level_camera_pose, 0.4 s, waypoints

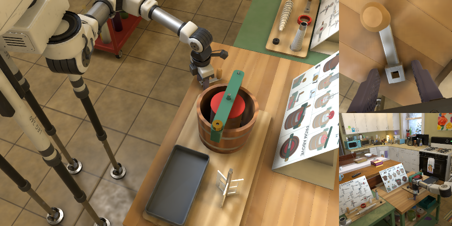R 80 973 854, 7 100 2, 38 -1 -93, 46. Camera 987, -4 81 59, 100 5 0
R520743464507600502538499407046

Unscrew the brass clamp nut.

R520706455505600500506499400046
